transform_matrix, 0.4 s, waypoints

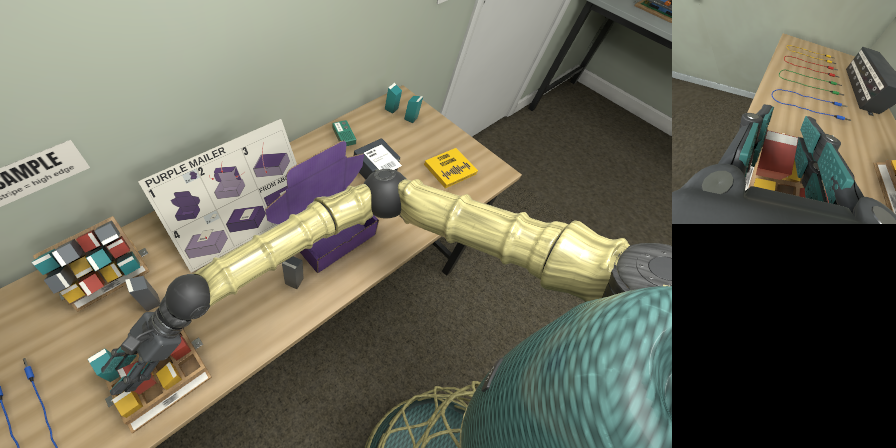R 773 386 193, 21 78 -59, 96 -28 -2, 39. Base. Camera 332 303 1053, 31 -47 -83, -80 -60 4
matrix: 0.175 0.961 0.214 0.773 0.561 -0.276 0.780 0.386 0.809 -0.016 -0.588 0.193; gripper: 0.039
base: 0.000 0.000 0.000

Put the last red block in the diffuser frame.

matrix: 0.174 0.960 0.221 0.778 0.559 -0.281 0.780 0.397 0.811 -0.012 -0.585 0.172; gripper: 0.030
